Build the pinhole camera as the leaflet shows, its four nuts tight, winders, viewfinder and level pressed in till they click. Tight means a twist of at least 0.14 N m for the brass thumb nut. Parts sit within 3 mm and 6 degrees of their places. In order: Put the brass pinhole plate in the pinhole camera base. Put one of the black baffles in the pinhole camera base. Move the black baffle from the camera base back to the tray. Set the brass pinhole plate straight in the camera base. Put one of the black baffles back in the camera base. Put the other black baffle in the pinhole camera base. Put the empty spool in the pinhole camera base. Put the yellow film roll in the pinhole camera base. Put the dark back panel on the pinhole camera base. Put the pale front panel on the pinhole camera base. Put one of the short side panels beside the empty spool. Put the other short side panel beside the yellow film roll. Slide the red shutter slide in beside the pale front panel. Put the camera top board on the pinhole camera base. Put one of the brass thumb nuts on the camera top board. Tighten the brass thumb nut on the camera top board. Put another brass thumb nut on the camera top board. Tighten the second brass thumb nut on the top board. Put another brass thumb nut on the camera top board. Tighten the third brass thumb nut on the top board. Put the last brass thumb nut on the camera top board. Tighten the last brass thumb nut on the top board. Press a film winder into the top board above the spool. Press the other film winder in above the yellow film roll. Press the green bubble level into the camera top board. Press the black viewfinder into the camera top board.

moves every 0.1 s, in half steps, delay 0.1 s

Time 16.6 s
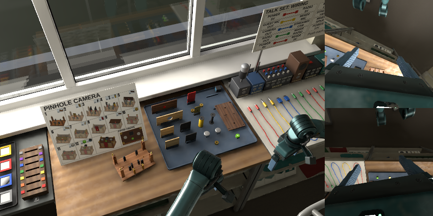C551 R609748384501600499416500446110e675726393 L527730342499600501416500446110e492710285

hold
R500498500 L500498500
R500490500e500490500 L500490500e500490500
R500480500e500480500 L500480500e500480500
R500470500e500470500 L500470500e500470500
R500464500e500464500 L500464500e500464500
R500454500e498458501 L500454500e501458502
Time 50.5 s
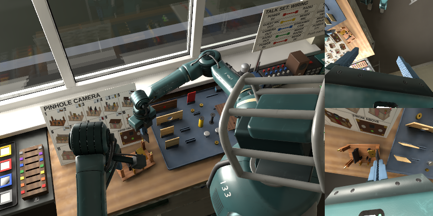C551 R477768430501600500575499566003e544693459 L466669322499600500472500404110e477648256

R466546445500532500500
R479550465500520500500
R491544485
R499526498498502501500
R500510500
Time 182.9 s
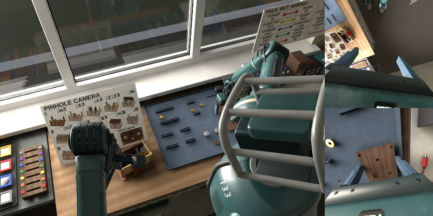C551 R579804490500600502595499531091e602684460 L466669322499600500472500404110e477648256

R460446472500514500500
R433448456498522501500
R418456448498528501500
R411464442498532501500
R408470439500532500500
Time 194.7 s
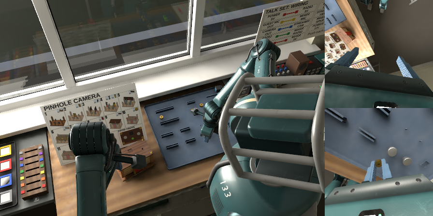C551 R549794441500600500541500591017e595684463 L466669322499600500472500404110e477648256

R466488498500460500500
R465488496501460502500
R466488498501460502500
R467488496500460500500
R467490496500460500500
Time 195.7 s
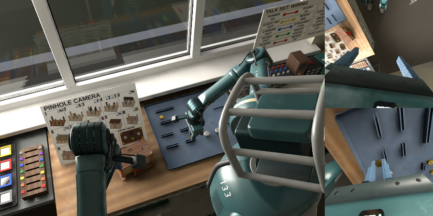C551 R531789439500600500469500595017e591694463 L466669322499600500472500404110e477648256

R466490498501462502500
R465490496500460500500
R468492497500460500500
R468492497502462499500
R465492496502462499500
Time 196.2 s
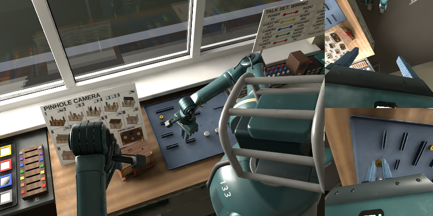C551 R521786439500600499434500575017e586702463 L466669322499600500472500404110e477648256

R465492496500460500500
R466492498501460502500
R468492497501460502500
R467492496500460500500
R467494496500462500500
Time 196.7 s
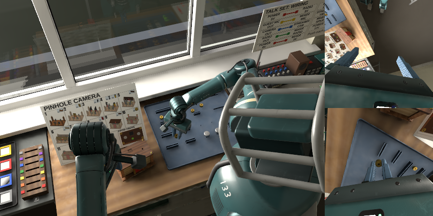C551 R512784438500600499411500546017e580708462 L466669322499600500472500404110e477648256

R467494496500462500500
R468494497500460500500
R466492498500460500500
R468492497500460500500
R465492496501460502500
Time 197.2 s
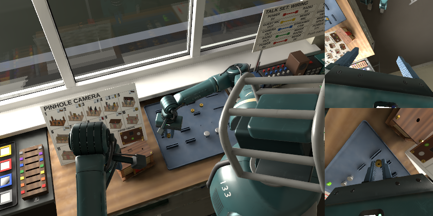C551 R504782437500600499401501514017e574711460 L466669322499600500472500404110e477648256

R465494496503462501500
R467494496502462499500
R468494497500460500500
R468494497500460500500
R468494497500462500500
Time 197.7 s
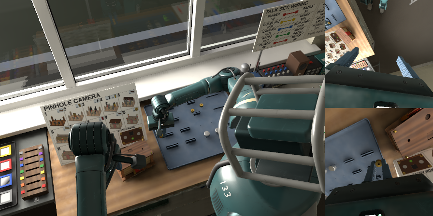C551 R495781436501600499403500478017e566714459 L466669322499600500472500404110e477648256

R465494496500462500500
R465494496500460500500
R468496497502460499500
R468496497503462501500
R465494496501462502500
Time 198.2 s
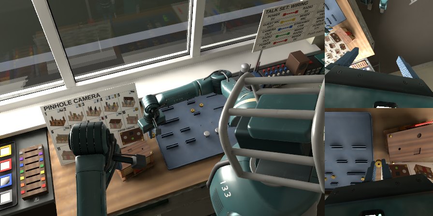C551 R486780436501600499417501444017e557716456 L466669322499600500472500404110e477648256

R468496497500460500500
R468496497500460500500
R468498497500462500500
R471500498502466499500
R479508497502474499500
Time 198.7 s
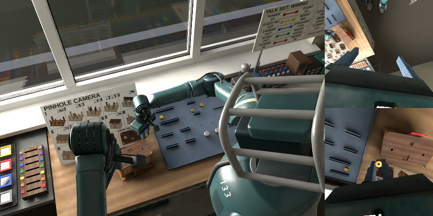C551 R477779435502600500442500418017e549716454 L466669322499600500472500404110e477648256

R486512498501484502500
R494510501
hold
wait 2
R500502500
R500506500499500498500
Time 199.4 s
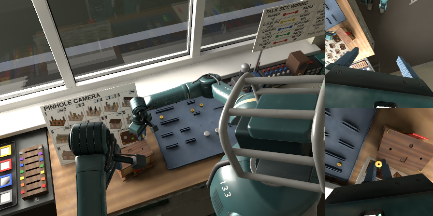C551 R475781435501600500451501413017e546717452 L466669322499600500472500404110e477648256

R500510500
R499510498
R499510498
R500510500
R501510502
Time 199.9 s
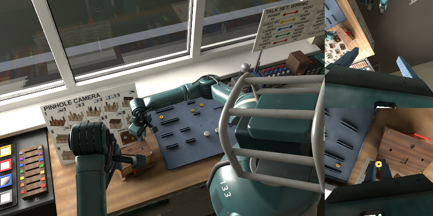C551 R475783435502600500451501413017e546718451 L466669322499600500472500404110e477648256

R500510500
R500510500
R500510500
R500508500
R500500500
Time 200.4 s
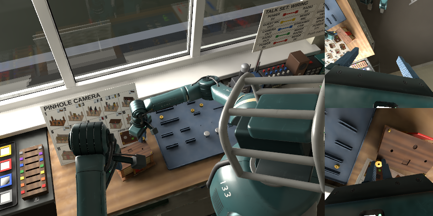C551 R475786435502600500451501413017e546719451 L466669322499600500472500404110e477648256

hold
hold
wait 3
R500500500500506500500
R500500500500544500500
R500500500500586500500
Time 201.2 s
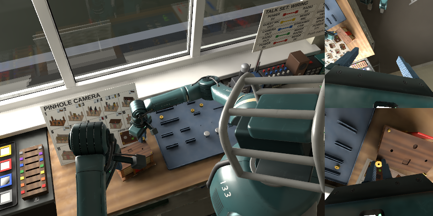C551 R475786435502600500446501416017e546719451 L466669322499600500472500404110e477648256

R500500500500608500500
R500500500500610500500
R502500499500610500500
R502500499502610499500
R501500497502610499500
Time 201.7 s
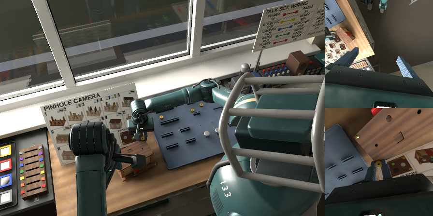C551 R475786435502600499400501498017e547722450 L466669322499600500472500404110e477648256

R501500497500612500500
R499500498500612500500e506522489
R499500498500610500500
R499500498501612502500
R499500498501610502500
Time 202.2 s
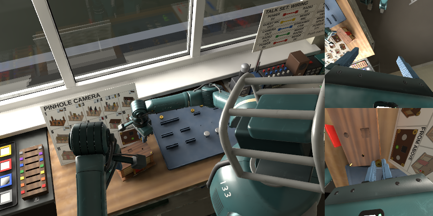C551 R475786435502600500447501585017e548726447 L466669322499600500472500404110e477648256

R499500498500610500500
R499500498500612500500e502524481
R499500498500612500500
R499500498500612500500
R499500498502610499500
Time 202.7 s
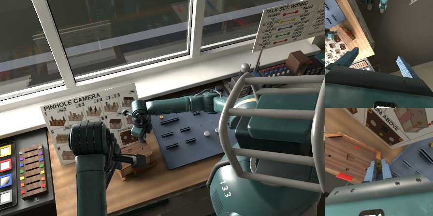C551 R475786434501600499545500589017e549732443 L466669322499600500472500404110e477648256

R497500499502610499500
R497500499500612500500e498526472
R497502499500610500500e500518480
R499502498500612500500e499510489
R499502498500610500500e499502498
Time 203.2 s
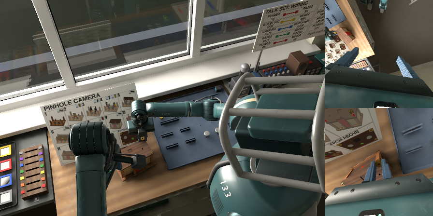C551 R475786434501600500600499498017e548737438 L466669322499600500472500404110e477648256

R500502500500610500500e499502498
R500502500500610500500e499500498
R500502500502610499500
R500502500502608499500
R500502500500592500500
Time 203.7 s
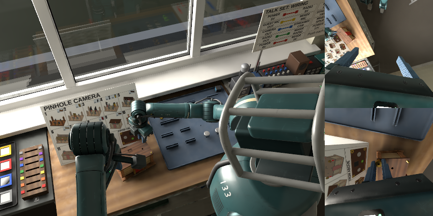C551 R475786435501600500559499420017e548738437 L466669322499600500472500404110e477648256

R500500500500578500500
R497500499500568500500e492538444
R500500500500548500500e489542434
hold
R501500497500504500500
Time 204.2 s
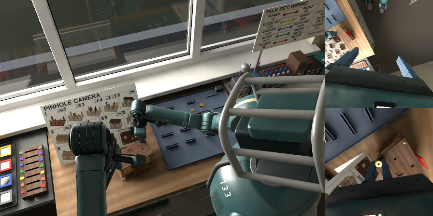C551 R475786435501600500503500400017e546746426 L466669322499600500472500404110e477648256

hold
hold
R499500498500486500515
R499500498500466500510
R499500498500434500500e508480536
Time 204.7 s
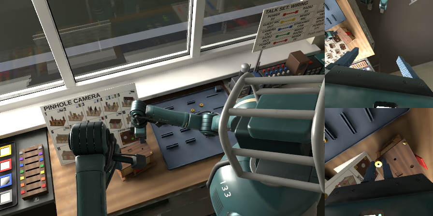C551 R475786434502600500513500401027e547746426 L466669322499600500472500404110e477648256

R500500500500406500500e509464558
R501500502500394500500e508458560
R503500501498392501500
R502500499497392499500
R502498499499390498500
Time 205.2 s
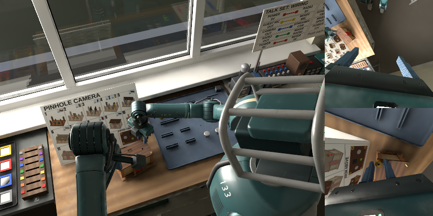C551 R475786434501600500583499444027e548738437 L466669322499600500472500404110e477648256

R500500500500390500500
R500500500498390501500
R500500500498392501500
R503500501500392500500
R503500501500390500500
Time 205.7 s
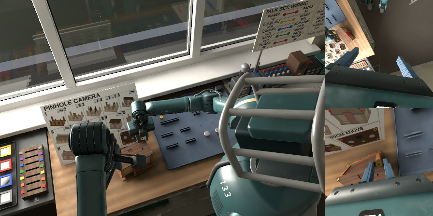C551 R475786434502600500591499540027e548732443 L466669322499600500472500404110e477648256

R501500502498392501500
R499498503498390501500e498486510
R501500502500390500500
R500500500500392500500
R500500500500390500500
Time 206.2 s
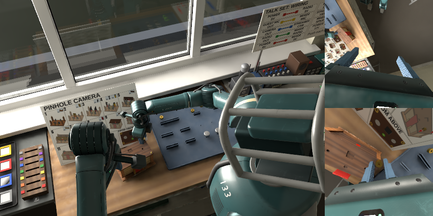C551 R475786434501600500505500600027e548726448 L466669322499600500472500404110e477648256

R499500503500390500500
R501500502500390500500
R498498501500392500500
R500500500499390498500
R498500501497390499500
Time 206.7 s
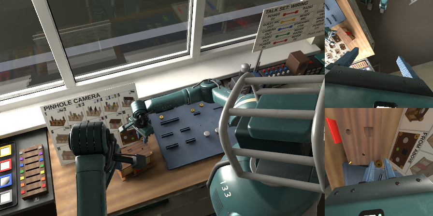C551 R475786435501600500424501565027e547722450 L466669322499600500472500404110e477648256

R498500501498390501500
R500500500500392500500
R500500500500392500500
R498500501500390500500
R498500501500390500500
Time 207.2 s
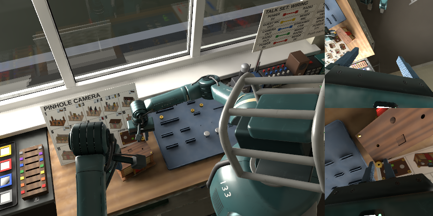C551 R475786435501600500405501470027e546718451 L466669322499600500472500404110e477648256

R499500498500390500500
R499500498500390500500
R499498498500392500500e498496501
R500500500499396498500
R499500498499424498500
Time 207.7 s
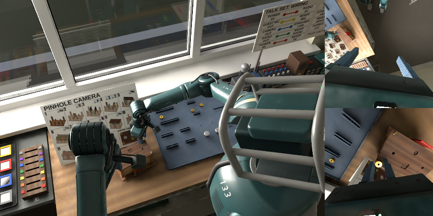C551 R475786435501600500474500403027e545715452 L466669322499600500472500404110e477648256

R499500498500458500500
R500500500500482500500
hold
R500500500
R500500500500502500473
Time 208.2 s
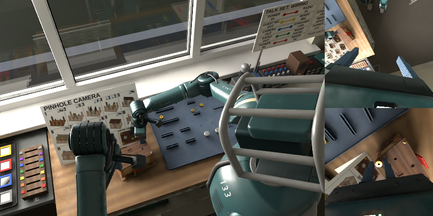C551 R475786435502600500503500400027e544714452 L466669322499600500472500404110e477648256

hold
R500500500500500500500
hold
R500500500500506500500
R500500500500544500500
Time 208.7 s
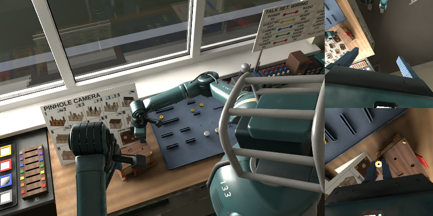C551 R475786435502600500503500400017e544714452 L466669322499600500472500404110e477648256

R500500500500584500500
R500500500500602500500
R502500499500604500500
R502500499500606500500
R502500499500604500500
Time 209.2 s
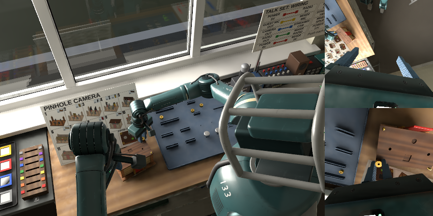C551 R475786435501600500430501428017e545716452 L466669322499600500472500404110e477648256

R502500499500604500500
R502500499500606500500
R501500497500606500500
R501500497500606500500
R501500497502606499500
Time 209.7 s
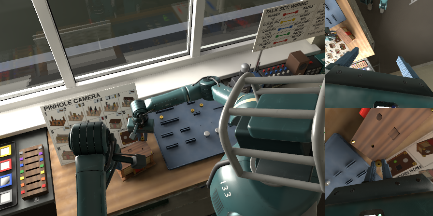C551 R475786435501600499402501517017e546719451 L466669322499600500472500404110e477648256

R501500497502606499500
R501500497500606500500
R499500498500606500500
R498500496500604500500e503522488
R498500496501604502500
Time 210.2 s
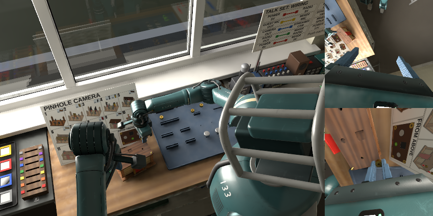C551 R476786435502600500468501595017e547724449 L466669322499600500472500404110e477648256

R498500496501608502500
R498500496500608500500
R499500498500604500500
R499500498500604500500
R497500499500606500500
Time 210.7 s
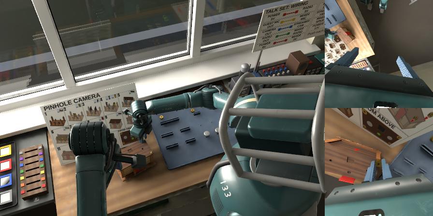C551 R475786434501600500553500585017e548728446 L466669322499600500472500404110e477648256

R497500499500606500500
R497500499500606500500
R497500499500606500500
R497500499502606499500e501526478
R497500499502606499500
